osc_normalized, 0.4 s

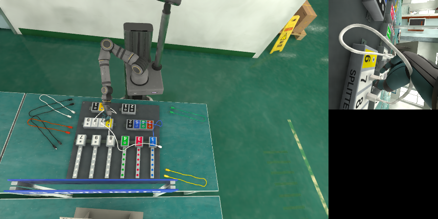R 372 -284 71, 38 -56 -73, 84 54 3, 11, tips 13 22 105, 13 56 105, 5 36 62. Base. Camera 973 -115 1366, -44 20 -88, 14 98 15

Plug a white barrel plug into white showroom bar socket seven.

[0.076, 0.290, 0.308, 0.245, 0.073, 0.265, 0.71, 0.000, 0.000, 0.000, 0.000, 0.000, 0.000, 0.000, 0.000, 0.000, 0.000, 0.000, 0.000]
